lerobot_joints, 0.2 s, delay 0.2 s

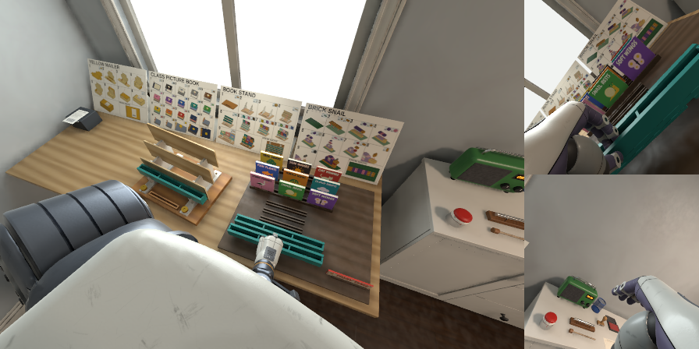R joints -29 64 30 130 36 -43 38, 502 -405 468, 53 0 -85, 85 0 53, 96, tips 15 -12 123, 21 106 124, 4 106 125, -13 107 122, -28 104 102. L joints -25 13 -34 99 109 56 -101, 344 173 72, 33 29 -90, -90 -18 -39, 6, tips 15 -37 124, 23 -58 125, 6 -58 125, -10 -42 56, -22 -42 51. Torso joints 898. Base. Head 37 52. Camera 110 45 842, 49 36 -79, 60 -80 0
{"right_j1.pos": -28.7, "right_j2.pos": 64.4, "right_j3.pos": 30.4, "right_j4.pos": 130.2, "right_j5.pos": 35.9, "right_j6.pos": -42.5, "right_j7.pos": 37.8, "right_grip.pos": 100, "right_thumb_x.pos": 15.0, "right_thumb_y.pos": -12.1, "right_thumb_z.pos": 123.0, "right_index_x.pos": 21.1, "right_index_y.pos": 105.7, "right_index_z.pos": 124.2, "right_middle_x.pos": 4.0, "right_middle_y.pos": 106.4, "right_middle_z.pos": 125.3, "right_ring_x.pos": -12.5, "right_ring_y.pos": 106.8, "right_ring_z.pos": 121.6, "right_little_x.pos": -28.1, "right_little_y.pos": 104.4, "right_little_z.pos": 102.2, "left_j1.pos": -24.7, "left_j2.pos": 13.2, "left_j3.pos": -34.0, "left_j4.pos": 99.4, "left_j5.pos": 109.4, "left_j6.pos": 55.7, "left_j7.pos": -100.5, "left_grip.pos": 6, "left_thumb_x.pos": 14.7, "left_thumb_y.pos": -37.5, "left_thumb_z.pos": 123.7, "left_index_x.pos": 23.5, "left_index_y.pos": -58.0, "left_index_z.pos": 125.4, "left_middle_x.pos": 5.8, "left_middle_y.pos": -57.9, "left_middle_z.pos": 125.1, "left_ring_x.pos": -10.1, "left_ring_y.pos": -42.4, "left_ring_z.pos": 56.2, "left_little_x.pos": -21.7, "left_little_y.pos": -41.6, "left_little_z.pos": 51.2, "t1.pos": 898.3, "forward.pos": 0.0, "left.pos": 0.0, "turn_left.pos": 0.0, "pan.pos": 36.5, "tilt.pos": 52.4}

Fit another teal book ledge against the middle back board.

{"right_j1.pos": -28.8, "right_j2.pos": 64.3, "right_j3.pos": 30.5, "right_j4.pos": 130.3, "right_j5.pos": 35.9, "right_j6.pos": -42.5, "right_j7.pos": 37.7, "right_grip.pos": 100, "right_thumb_x.pos": 14.9, "right_thumb_y.pos": -12.0, "right_thumb_z.pos": 123.1, "right_index_x.pos": 21.1, "right_index_y.pos": 105.6, "right_index_z.pos": 124.2, "right_middle_x.pos": 3.9, "right_middle_y.pos": 106.3, "right_middle_z.pos": 125.3, "right_ring_x.pos": -12.6, "right_ring_y.pos": 106.7, "right_ring_z.pos": 121.6, "right_little_x.pos": -28.1, "right_little_y.pos": 104.4, "right_little_z.pos": 102.2, "left_j1.pos": -26.4, "left_j2.pos": 14.3, "left_j3.pos": -33.3, "left_j4.pos": 104.9, "left_j5.pos": 111.6, "left_j6.pos": 56.7, "left_j7.pos": -104.5, "left_grip.pos": 0, "left_thumb_x.pos": 16.9, "left_thumb_y.pos": -56.2, "left_thumb_z.pos": 116.3, "left_index_x.pos": 21.8, "left_index_y.pos": -47.2, "left_index_z.pos": 121.2, "left_middle_x.pos": 5.2, "left_middle_y.pos": -47.5, "left_middle_z.pos": 120.0, "left_ring_x.pos": -10.5, "left_ring_y.pos": -41.9, "left_ring_z.pos": 56.7, "left_little_x.pos": -21.1, "left_little_y.pos": -40.7, "left_little_z.pos": 51.9, "t1.pos": 898.4, "forward.pos": 0.1, "left.pos": -0.1, "turn_left.pos": 0.0, "pan.pos": 36.5, "tilt.pos": 52.4}
